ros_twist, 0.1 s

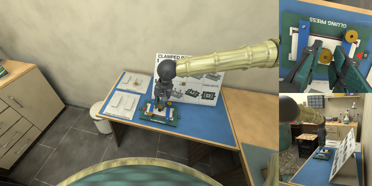R 545 -117 104, 0 0 -100, 37 93 0, 22. Base. Head 0 46. Camera 131 -1 621, 70 0 -72, 0 -100 0

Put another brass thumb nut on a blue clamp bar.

twist: {linear: {x: -0.061, y: -0.050, z: 0.005}, angular: {x: 0.01, y: -0.01, z: 1.87}}
gripper: {position: 0.013}
cmd_vel: {linear: {x: 0.000, y: 0.000}, angular: {z: 0.00}}
head: {pan: 0.00, tilt: 0.00}
